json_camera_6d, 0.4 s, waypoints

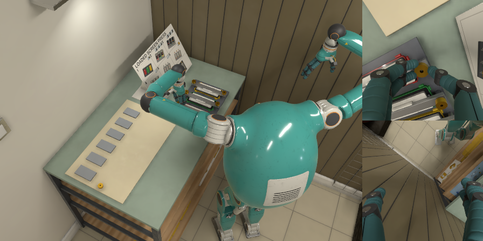R 661 -232 1594, 0 62 79, -97 18 -15, 126, tips 0 -75 146, 12 74 147, -12 74 147. L -15 -106 1864, 0 62 78, -54 -66 52, 16, tips 0 17 145, 12 -15 146, -12 -17 146. Base. Camera 2262, 0 -62 -79
{"right": {"position": [0.661, -0.232, 1.594], "rotation": [0.235, 0.765, -0.599, -0.972, 0.183, -0.147], "gripper": 0.126, "thumb": [0.000, -0.075, 0.146], "index": [0.012, 0.074, 0.147], "middle": [-0.012, 0.074, 0.147]}, "left": {"position": [-0.015, -0.106, 1.864], "rotation": [-0.842, 0.423, -0.335, -0.539, -0.660, 0.523], "gripper": 0.016, "thumb": [0.000, 0.017, 0.145], "index": [0.012, -0.015, 0.146], "middle": [-0.012, -0.017, 0.146]}, "base": [0.000, 0.000, 0.000]}

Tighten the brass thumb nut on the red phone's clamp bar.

{"right": {"position": [0.662, -0.233, 1.594], "rotation": [0.234, 0.766, -0.599, -0.972, 0.182, -0.147], "gripper": 0.126, "thumb": [0.000, -0.075, 0.146], "index": [0.012, 0.074, 0.147], "middle": [-0.012, 0.074, 0.147]}, "left": {"position": [-0.012, -0.107, 1.865], "rotation": [-0.937, -0.274, 0.216, 0.349, -0.738, 0.577], "gripper": 0.000, "thumb": [0.000, -0.005, 0.134], "index": [0.012, 0.000, 0.139], "middle": [-0.012, 0.001, 0.139]}, "base": [0.000, 0.000, 0.000]}
